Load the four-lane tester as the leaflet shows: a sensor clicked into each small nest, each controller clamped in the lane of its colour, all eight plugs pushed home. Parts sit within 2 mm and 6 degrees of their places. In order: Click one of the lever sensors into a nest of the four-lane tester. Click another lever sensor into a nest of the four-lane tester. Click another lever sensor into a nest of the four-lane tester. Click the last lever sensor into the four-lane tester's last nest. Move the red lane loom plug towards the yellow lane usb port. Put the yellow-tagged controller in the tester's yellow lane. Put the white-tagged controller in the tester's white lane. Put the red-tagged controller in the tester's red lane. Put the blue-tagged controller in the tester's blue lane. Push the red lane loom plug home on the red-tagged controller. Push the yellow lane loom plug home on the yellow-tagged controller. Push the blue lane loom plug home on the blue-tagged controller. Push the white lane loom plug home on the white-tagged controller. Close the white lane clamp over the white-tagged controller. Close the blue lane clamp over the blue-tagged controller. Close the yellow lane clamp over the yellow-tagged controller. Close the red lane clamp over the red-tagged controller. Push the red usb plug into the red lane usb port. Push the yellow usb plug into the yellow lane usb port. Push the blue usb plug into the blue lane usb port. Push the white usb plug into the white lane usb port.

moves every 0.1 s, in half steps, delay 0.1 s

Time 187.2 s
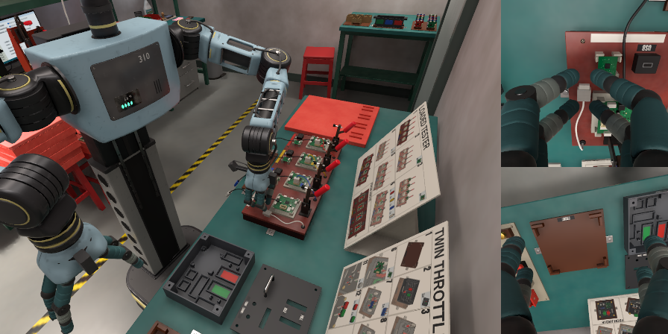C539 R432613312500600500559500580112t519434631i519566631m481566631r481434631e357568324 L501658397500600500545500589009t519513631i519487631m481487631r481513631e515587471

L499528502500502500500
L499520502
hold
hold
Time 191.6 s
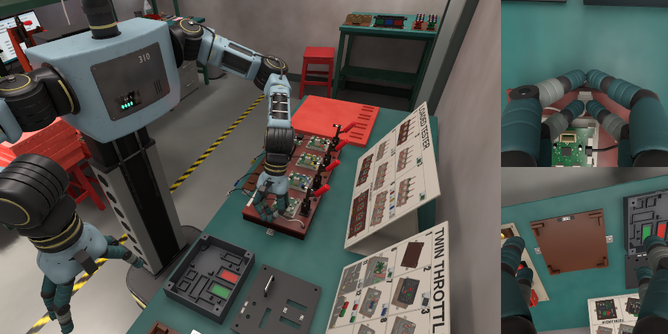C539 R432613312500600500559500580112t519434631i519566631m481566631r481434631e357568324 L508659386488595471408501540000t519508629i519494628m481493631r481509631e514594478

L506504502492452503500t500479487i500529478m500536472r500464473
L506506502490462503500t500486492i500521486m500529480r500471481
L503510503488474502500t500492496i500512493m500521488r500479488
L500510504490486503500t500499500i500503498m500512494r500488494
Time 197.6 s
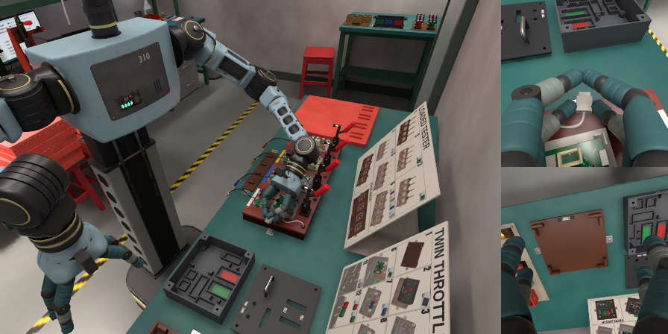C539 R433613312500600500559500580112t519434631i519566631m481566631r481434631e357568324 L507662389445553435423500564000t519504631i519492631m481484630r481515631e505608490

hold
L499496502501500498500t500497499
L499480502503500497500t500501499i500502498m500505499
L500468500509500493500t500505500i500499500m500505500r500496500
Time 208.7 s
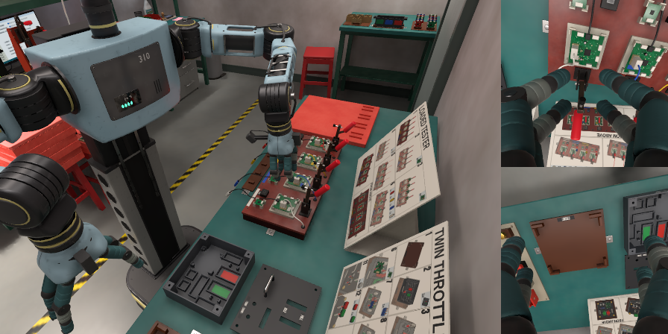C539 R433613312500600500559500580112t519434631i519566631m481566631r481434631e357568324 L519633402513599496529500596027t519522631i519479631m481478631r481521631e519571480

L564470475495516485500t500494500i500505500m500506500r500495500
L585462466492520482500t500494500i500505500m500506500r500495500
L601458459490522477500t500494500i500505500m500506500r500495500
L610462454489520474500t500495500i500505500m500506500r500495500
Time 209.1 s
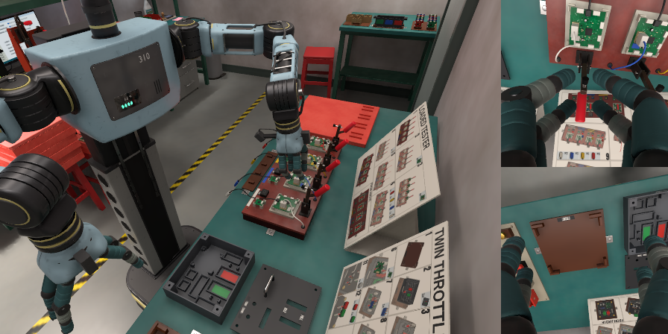C539 R433613312500600500559500580112t519434631i519566631m481566631r481434631e357568324 L528630398519598493536500593014t519515631i519484631m481484632r481516631e519569479

L616474450488516471500i500505500r500495500
L614490449487510473500t500495498i500506498m500507497r500494498
L593524458489506478500t500499500i500502500m500501500r500498500e494510461
L564556470492502484500
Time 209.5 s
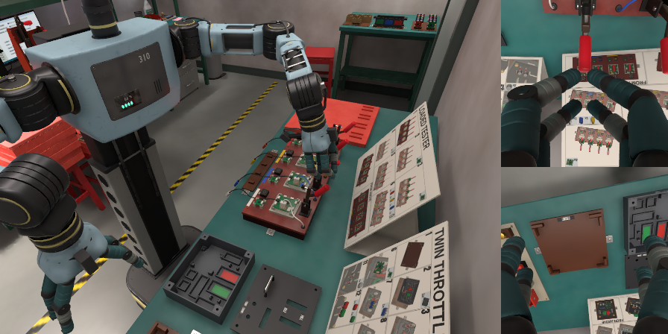C539 R433613312500600500559500580112t519434631i519566631m481566631r481434631e357568324 L548625389532594484545500590001t519508631i519491630m481492630r481509630e519568472

L534570486t500502501m500498501
L512566496
L501544503
hold
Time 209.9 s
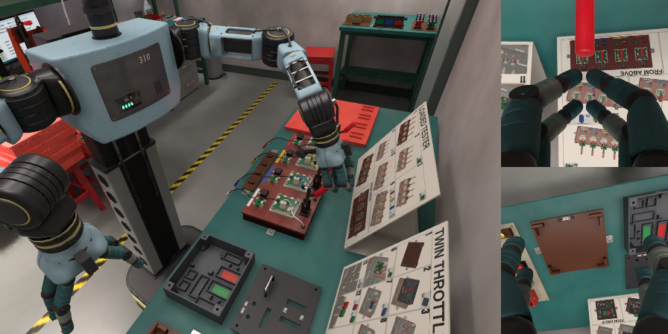C539 R433614312500600500559500580112t519434631i519566631m481566631r481434631e357568324 L554635386536591482545500589003t519509631i519490631m481490631r481510631e518572470

hold
hold
hold
hold
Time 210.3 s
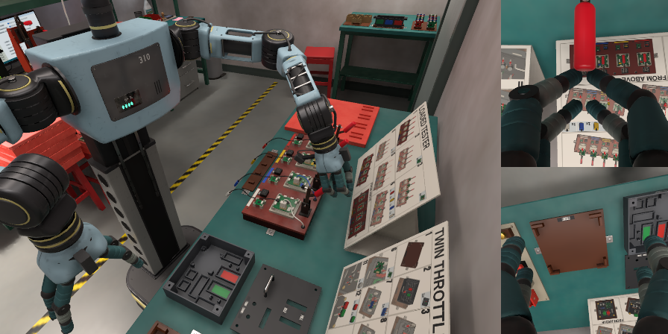C539 R432613312500600500559500580112t519434631i519566631m481566631r481434631e357568324 L554637386537591481545500589003t519510631i519490631m481490631r481510631e518573470

L482500512501500503500
L460498523502500505500
L434488535504500510500
L414478547508500516500
L398482553511500522500i500501500
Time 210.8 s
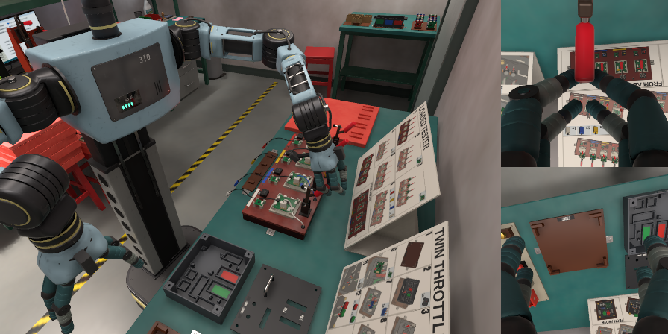C539 R433614312500600500559500580112t519434631i519566631m481566631r481434631e357568324 L548637389534592483545500589004t519510632i519490631m481490631r481510631e519572475

L392496557512500524500e503494534
L403514551512500522500t500499499e502498527
L419526545511500520500
L439532533508500516500i500502499
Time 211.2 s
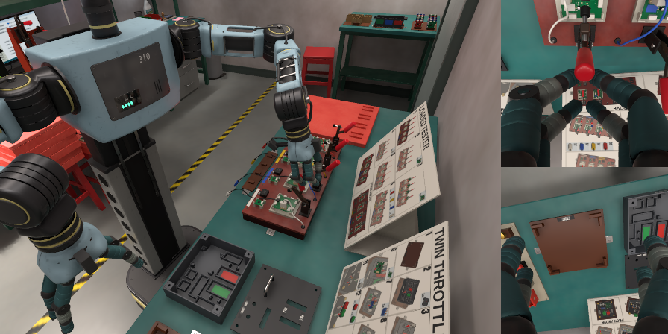C539 R433613312500600500559500580112t519434631i519566631m481566631r481434631e357568324 L533636396525596487545500589004t518510631i519489632m481490631r481510631e519571479

L455530525506500511500
L466528519504500510500
L474524515503500508500i500502499
L483516510
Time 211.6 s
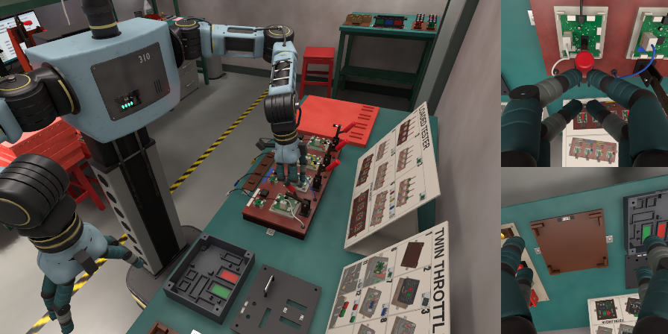C539 R433613312500600500559500580112t519434631i519566631m481566631r481434631e357568324 L524641401517598491545500589003t518509631i519490631m481490631r481510631e519573481

hold
Li500500501
hold
hold
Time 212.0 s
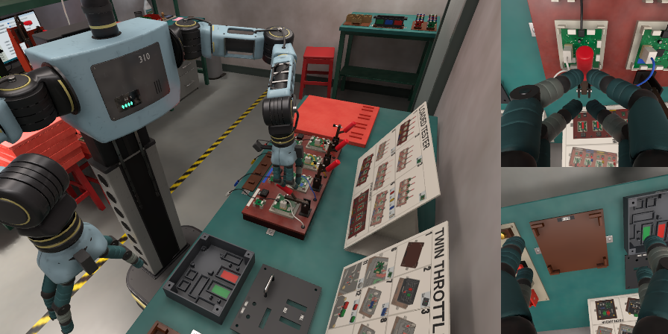C539 R433613312500600500559500580112t519434631i519566631m481566631r481434631e357568324 L523643402515598492545500589002t518509631i519491631m481490631r481510631e519574481

L506478507i500499500
L516458513
L544442529498500495500
L572442545495500491500
L597444559495500487500
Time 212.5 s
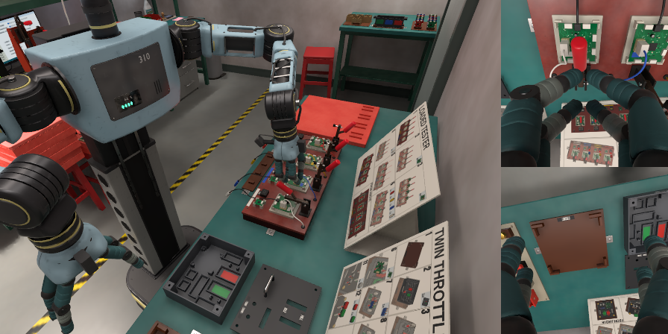C539 R432614312500600500559500580112t519434631i519566631m481566631r481434631e357568324 L527637404517598491545500589003t518509631i519490631m481490631r481510631e519571486

L611446567493500486500
L618450566493500484500e493480560
L622454554492500484500e494478547
L625464527491500479500e498484516
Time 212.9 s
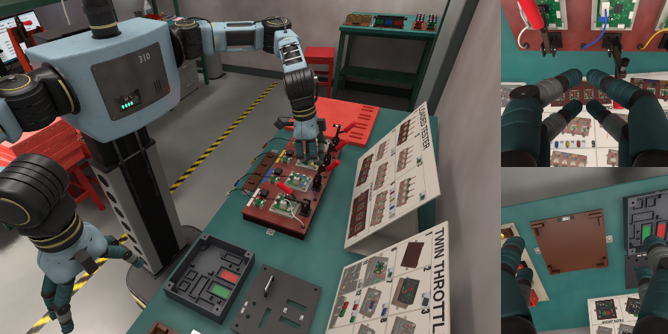C539 R433613312500600500559500580112t519434631i519566631m481566631r481434631e357568324 L542629412523597488545501589003t518509631i519490631m481490631r481510631e519569495

L626482500490500477500
L605516480491500479500
L579552476492500482500
L544570483
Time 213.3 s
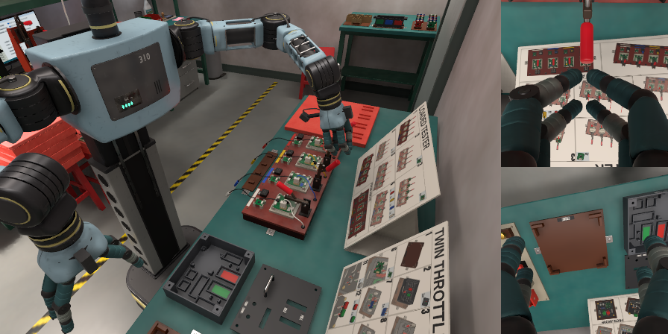C539 R433613312500600500559500580112t519434631i519566631m481566631r481434631e357568324 L564627414533593483546500589003t518509631i519490631m481490631r481510631e519569494

L518568492
L501548498
hold
hold
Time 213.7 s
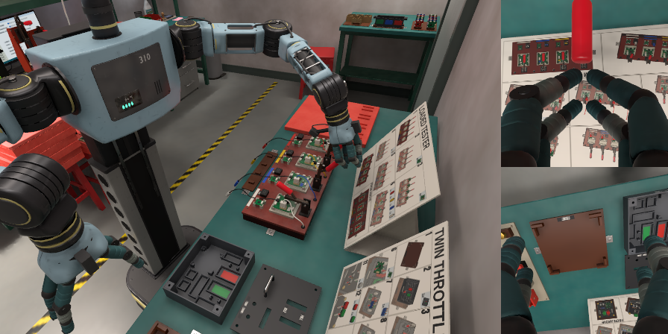C539 R433613312500600500559500580112t519434631i519566631m481566631r481434631e357568324 L568636412537591482545500589003t518509631i519490631m481490631r481510631e519572492

hold
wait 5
L497498501
hold
hold
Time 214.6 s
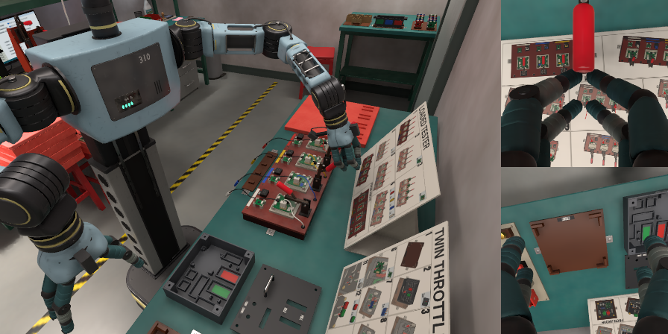C539 R433613312500600500559500580112t519434631i519566631m481566631r481434631e357568324 L567637412537591481545500589003t518509631i519490631m481490631r481510631e519573492

L481498509501500503500
L461498521502500505500
L434488535505500513500
L412478546508500518500
L398482553511500522500i500501500
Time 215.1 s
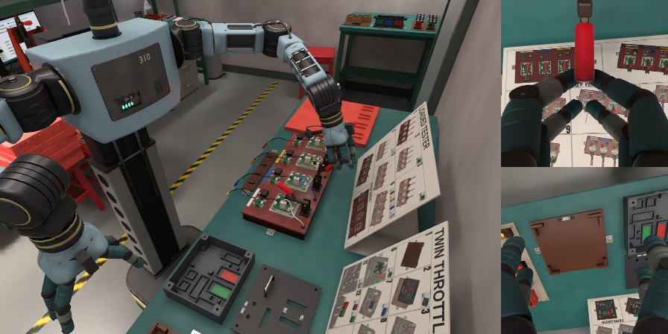C539 R433614312500600500559500580112t519434631i519566631m481566631r481434631e357568324 L561637415534592483545500589004t518510631i519490631m481490631r481510631e518572497

L392496557512500522500e490490541
L402514550512500522500t500500501e491496533
L418528542511500520500e494500521
L437534533508500516500i500502499e495502517
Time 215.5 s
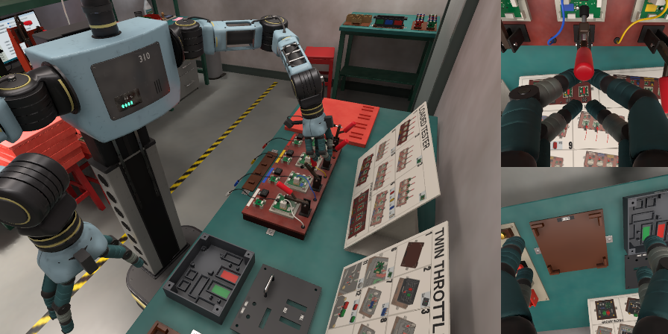C539 R433613312500600500559500580112t519434631i519566631m481566631r481434631e357568324 L545636423524596488545500589004t518510631i519489632m481490631r481510631e516571504

L455532525505500513500t500499500e497506507
L466528519504500510500i500502499
L474524515503500508500t500499499
hold
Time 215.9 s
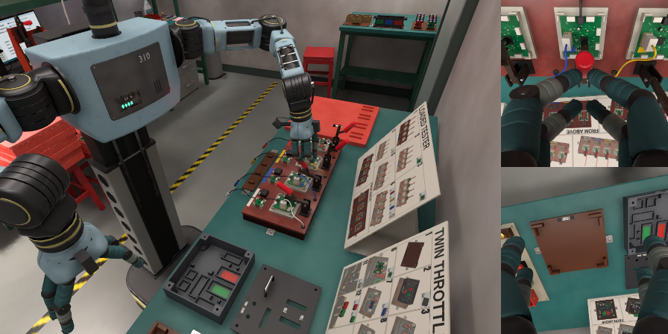C539 R433613312500600500559500580112t519434631i519566631m481566631r481434631e357568324 L538641427517598491545500589003t518510632i519490631m481490631r481510631e516571506

hold
hold
L497500501i500499500
hold
hold
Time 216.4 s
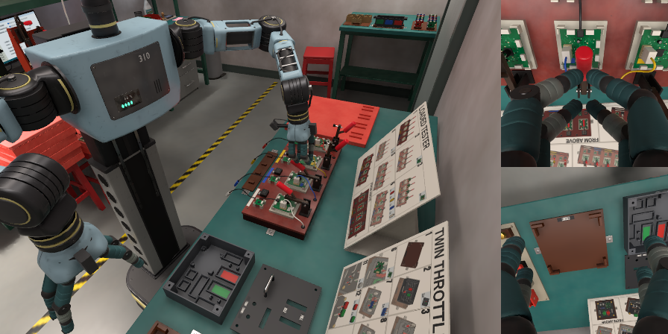C539 R433613312500600500559500580112t519434631i519566631m481566631r481434631e357568324 L536643428515598492545500589002t518509631i519490631m481490631r481510631e516572506

L505478504
L515456511
L543442526498500495500
L572440545497498492500
L597444559495498487500
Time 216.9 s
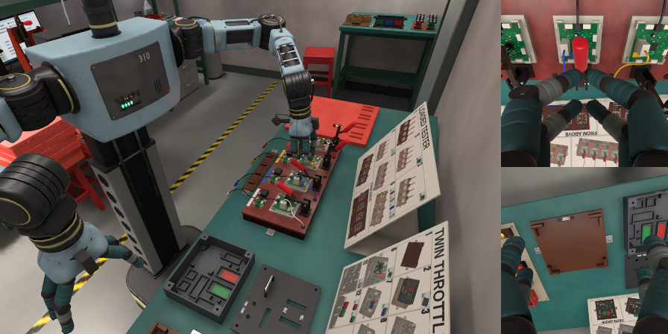C539 R433613312500600500559500580112t519434631i519566631m481566631r481434631e357568324 L540637430517598491545500589003t518509631i519490631m481490631r481510631e514570509

L610446564493500486500
L617450563493500484500
L622454554492500484500
L627464528491500479500
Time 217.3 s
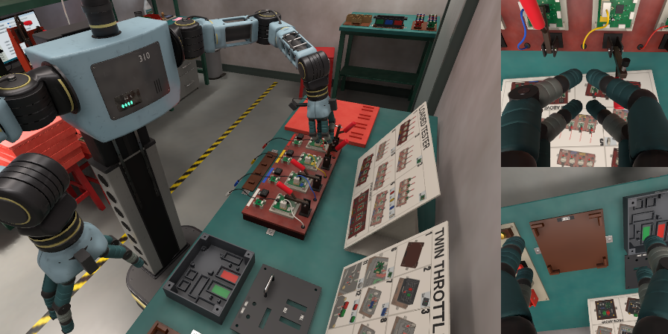C539 R433613312500600500559500580112t519434631i519566631m481566631r481434631e357568324 L557628439523596488545500589003t518509631i519490631m481490631r481510631e512568515

L626480500490500477500
L605518480489500478500e519508460
L578552474492500482500e517514457
L544570481495500487500
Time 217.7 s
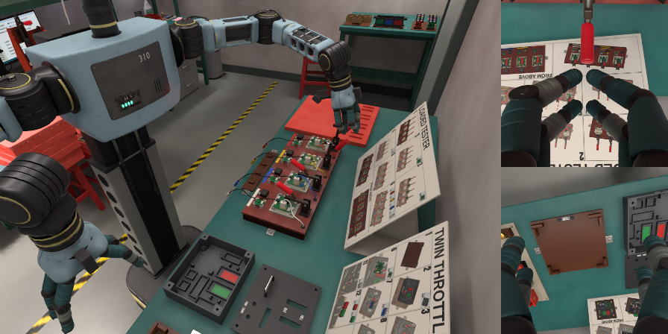C539 R433613312500600500559500580112t519434631i519566631m481566631r481434631e357568324 L577627439533593483545501589003t518509631i519490631m481490631r481510631e514569510

L518568492
L503546499
L496526500
hold
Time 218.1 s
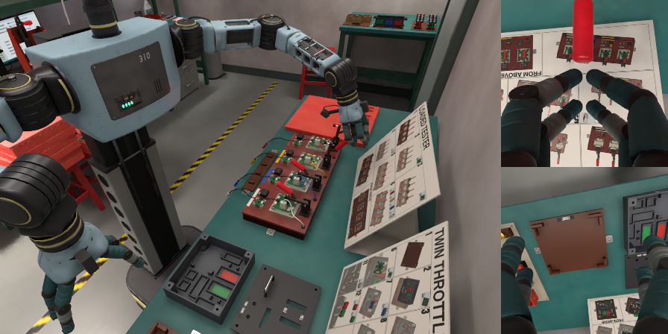C539 R433613312500600500559500580112t519434631i519566631m481566631r481434631e357568324 L581636438537591481545500589003t518509631i519490631m481490631r481510631e515571508

hold
hold
hold
L480500511501500503500
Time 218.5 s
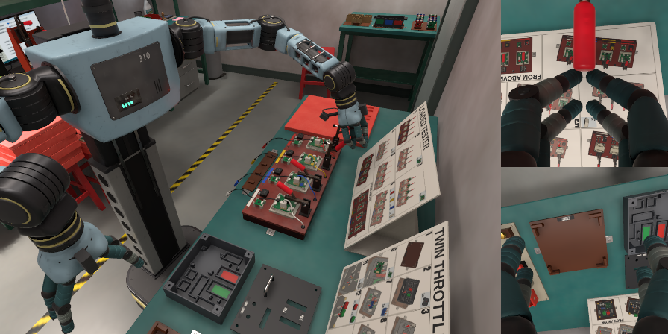C539 R433613312500600500559500580112t519434631i519566631m481566631r481434631e357568324 L581637437537591481545500589003t518509631i519490631m481490631r481510631e515572508

L459498522502500505500
L432488535506500511500
L412478546508500516500
L398482553511498522500i500501500
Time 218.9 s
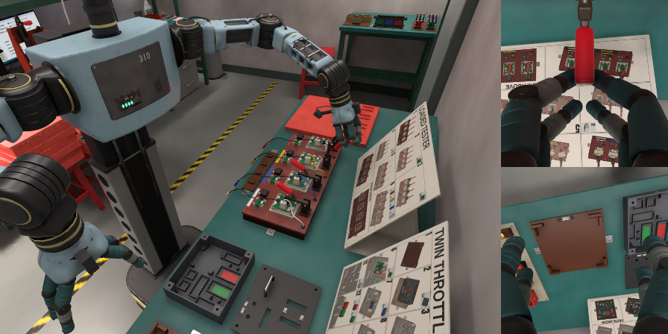C539 R433613312500600500559500580112t519434631i519566631m481566631r481434631e357568324 L574637441534592483545500589004t518510631i519489631m481490631r481510631e513571512

L393496556512500524500
L402514550512500522500
L418526542511500522500i500502500
L437530533508500516500
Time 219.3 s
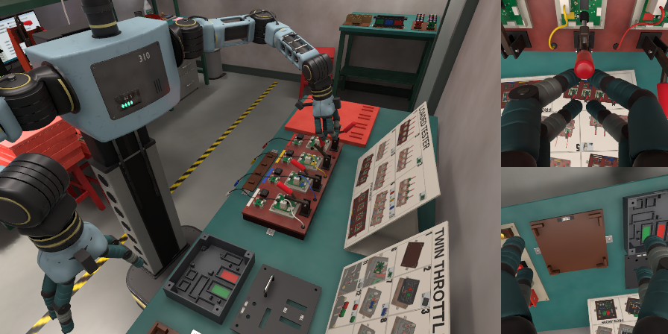C539 R433613312500600500559500580112t519434631i519566631m481566631r481434631e357568324 L558636449524596488545500589004t518510631i519489631m481490631r481510631e509570521

L453530524505500513500i500502500
L467528517504500510500i500502499
L475524514503500508500i500502499
L484516508
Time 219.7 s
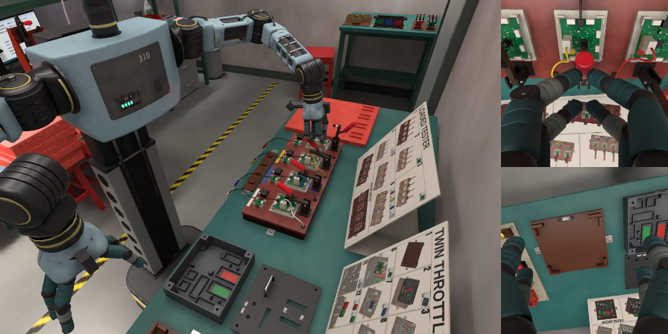C539 R433613312500600500559500580112t519434631i519566631m481566631r481434631e357568324 L551641453517598491545500589003t518510631i519490631m481490631r481510631e506570524

hold
L495502502i500499500
Li500499500
hold
hold
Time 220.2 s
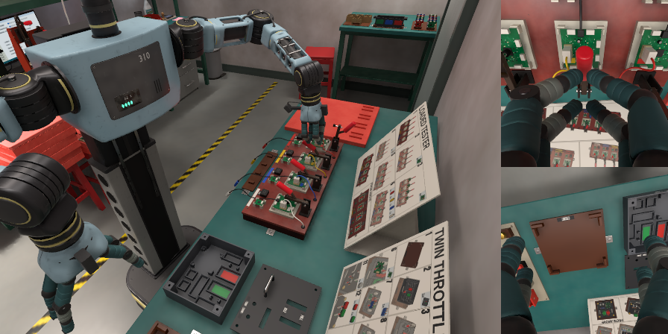C539 R433613312500600500559500580112t519434631i519566631m481566631r481434631e357568324 L549643453515598492545500589002t518509631i519491631m481490631r481510631e506571524

L505478504
L515456511
L543442526498500495500
L572442545495500491500
L595444558494500489500
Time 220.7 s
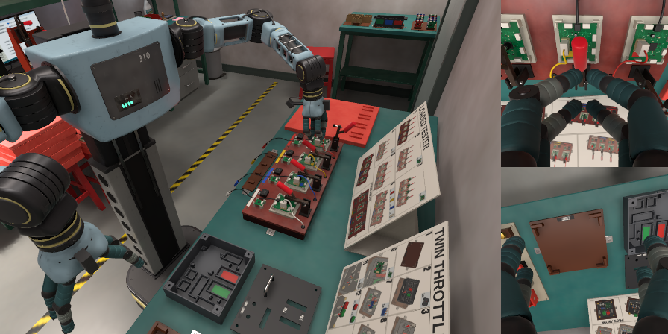C539 R433613312500600500559500580112t519434631i519566631m481566631r481434631e357568324 L553637455517598492545500589003t518509631i519490631m481490631r481510631e505569526

L610446564493500486500
L617448563493500484500
L621454554492500482500
L626464526491500479500e526494469
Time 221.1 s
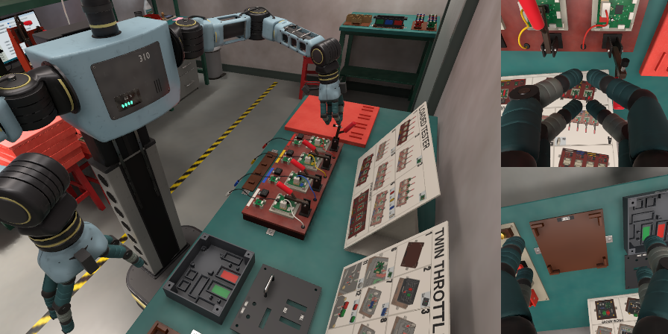C539 R433613312500600500559500580112t519434631i519566631m481566631r481434631e357568324 L568629464522597488545501589003t518509631i519490631m481490631r481510631e504568527

L624482497490500477500e535496452
L606516479490500477500
L580550474493500480500
L544568483
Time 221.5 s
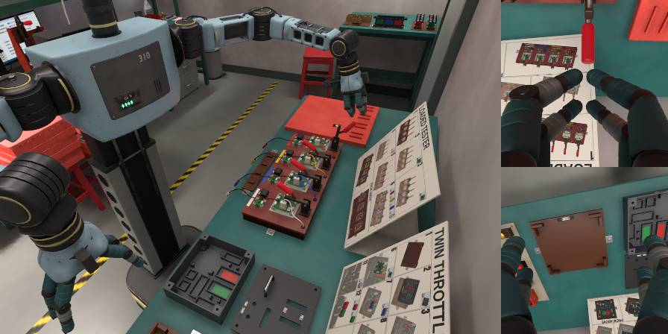C539 R433613312500600500559500580112t519434631i519566631m481566631r481434631e357568324 L590627465533593482546501589003t518509631i519490631m481490631r481510631e510569518

L516568492
L501548498
hold
hold
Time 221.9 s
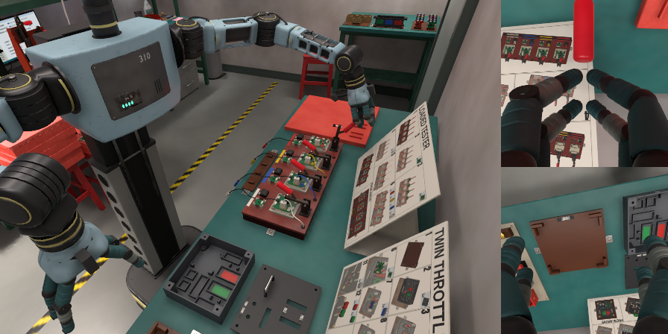C539 R433613312500600500559500580112t519434631i519566631m481566631r481434631e357568324 L594636463536591481545500589003t518509631i519490631m481490631r481510631e511571516

hold
hold
hold
hold
L481500509501500503500
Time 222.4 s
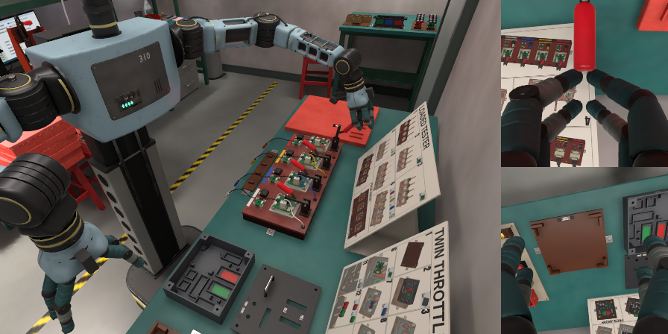C539 R433613312500600500559500580112t519434631i519566631m481566631r481434631e357568324 L594637463537591481546500589003t518509631i519490631m481490631r481510631e511571516

L459498520502500505500
L432488535506500511500
L412478546508500516500
L396482553511500522500
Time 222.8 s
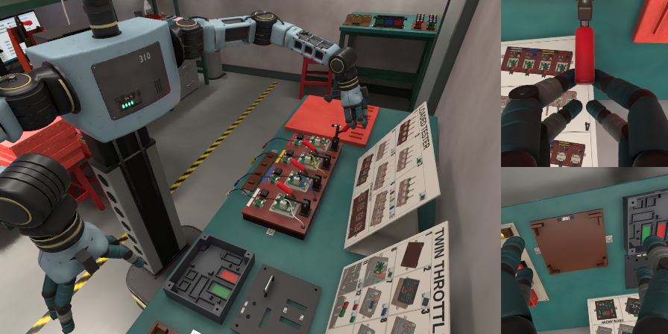C539 R433613312500600500559500580112t519434631i519566631m481566631r481434631e357568324 L587637466534592483545500589004t518510631i519490631m481490631r481510631e509571520

L391494555510500523500
L402512550510500523500i500501500
L418524542509500521500
L440530531508500516500i500502500
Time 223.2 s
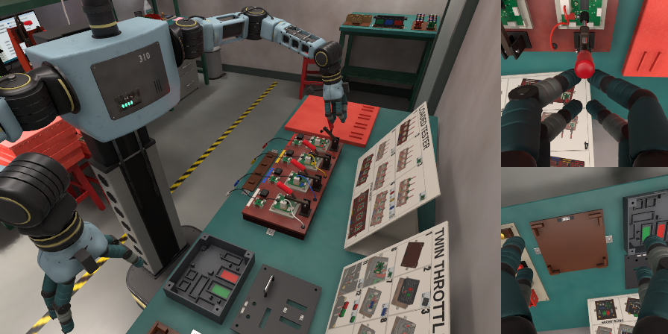C539 R433613312500600500559500580112t519434631i519566631m481566631r481434631e357568324 L570637475522597489545500589004t518510631i519489631m481490631r481510631e500569531

L453532524505500513500
L467528517504500510500
L473524513503500508500
L483516510
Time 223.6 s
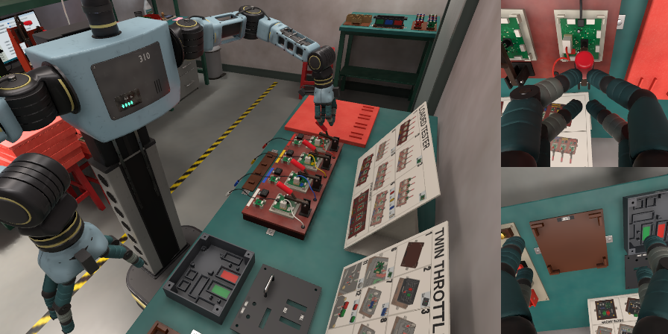C539 R433613312500600500559500580112t519434631i519566631m481566631r481434631e357568324 L563642479516598492545500589003t518510631i519490631m481490631r481510631e499569533

L489508506
hold
Li500499500
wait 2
L498488499
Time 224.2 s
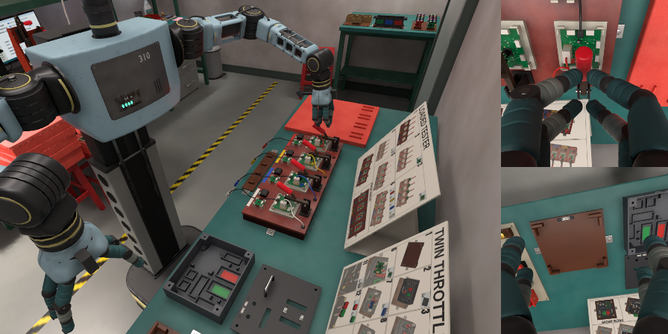C539 R433613312500600500559500580112t519434631i519566631m481566631r481434631e357568324 L562643479515599492545500589003t518509631i519490631m481490631r481510631e498569533

L498476499
L497468501
L497468501
L499476502
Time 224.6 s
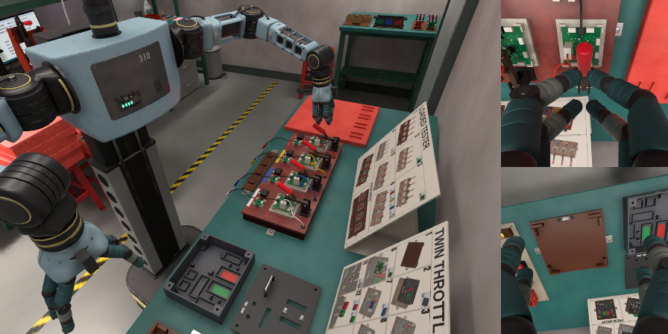C539 R433613312500600500559500580112t519434631i519566631m481566631r481434631e357568324 L562640479515598492545500589003t518509631i519490631m481490631r481510631e498568533

hold
hold
hold
hold
R497494501 L497494501
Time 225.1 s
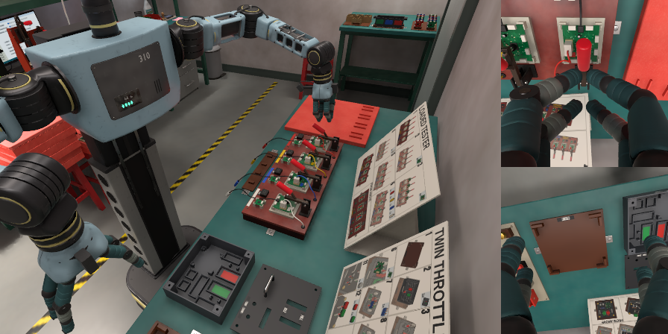C539 R433613312500600500559500580112t519434631i519566631m481566631r481434631e357568324 L562637479515599492545500589003t518509631i519490631m481490631r481510631e498568534

R497482501e503484499 L497482501e503484499
R497464501e503466499 L497464501e503466499
R497446501e503450499 L498444499e503450499
R497434501e503444499 L497432501e501442498
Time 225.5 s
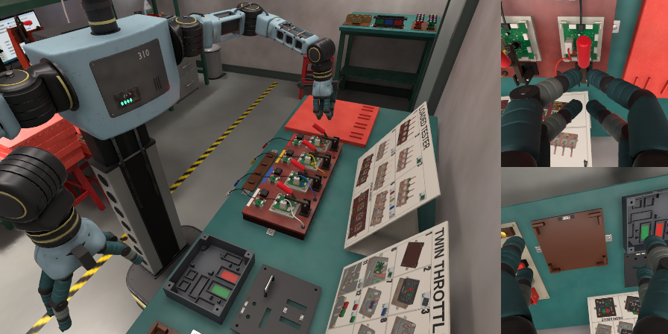C539 R433609312500600500559500580112t519434631i519566631m481566631r481434631e357564324 L562633479515599492545500589003t518509631i519490631m481490631r481510631e498564534

R497430501e503440499 L497428501e501440498
R497436501e503440499 L497434501e503440499
R497438501e503440499 L497438501e503442497
R499446502e503442499 L498446499e503444497
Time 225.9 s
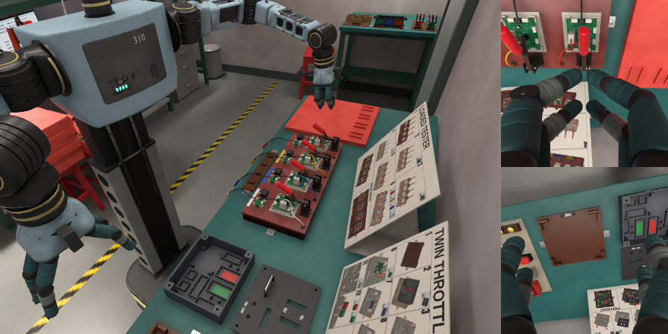C539 R433598312500600500559500580112t519434631i519566631m481566631r481434631e357554324 L562622479515598492545500589003t518509631i519490631m481490631r481510631e497555534

R499458502e500448500 L497460501e504448495
L497476501
R497490501
hold
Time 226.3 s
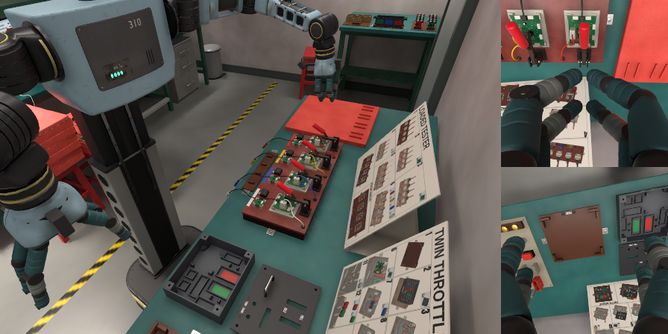C539 R433593312500600500559500580112t519434631i519566631m481566631r481434631e357548324 L562617479515599492545500589003t518509631i519490631m481490631r481510631e498548534

hold
L481514505501500503500t500504500i500497500m500497500r500504500
L459532509502500505500t500513500i500488500m500488500r500512500
L431558515505500509500t500512500r500512500
L410574519504500510500
